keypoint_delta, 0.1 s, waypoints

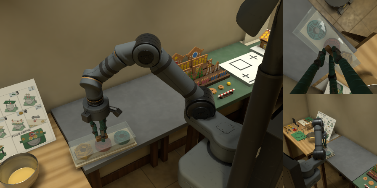R -189 871 852, 0 100 5, 45 4 -89, 25. Base. Camera 944, -1 61 80, 100 2 0

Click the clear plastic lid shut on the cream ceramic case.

R499508508504501484498498497 B500500500
